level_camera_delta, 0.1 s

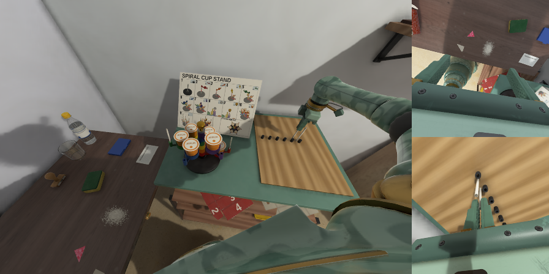R 465 476 488, 0 100 0, -41 0 -91, 5. L -472 230 72, 0 100 0, 11 0 99, 110. Base. Camera 577, 0 75 67, 100 0 0

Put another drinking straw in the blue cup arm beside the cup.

R498474499500500500502 L500500500500500500500 B500500500
